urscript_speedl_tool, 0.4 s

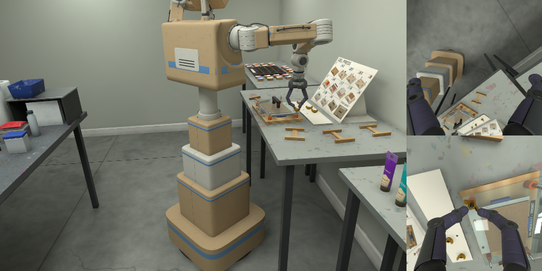R 461 505 1495, -1 100 1, -98 -1 21, 16, tips 0 -19 146, 0 13 141. L 27 283 2118, 0 100 0, 64 0 77, 126, tips 0 101 127, 0 -103 129. Base. Camera 1412, -2 40 92, 100 6 0

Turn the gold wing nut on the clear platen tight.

speedl(in_tool([0.001, 0.001, 0.001, 0.01, 0.01, 2.02]), a=5) # right
rq_move(196) # right
set_thumb([0.000, 0.000, 0.000]) # right
set_index([0.000, 0.009, 0.006]) # right
speedl(in_tool([0.000, 0.000, 0.000, 0.00, 0.00, 0.00]), a=5) # left
rq_move(0) # left
set_thumb([0.000, 0.000, 0.000]) # left
set_index([0.000, 0.000, 0.000]) # left
set_base([0.000, 0.000, 0.000])
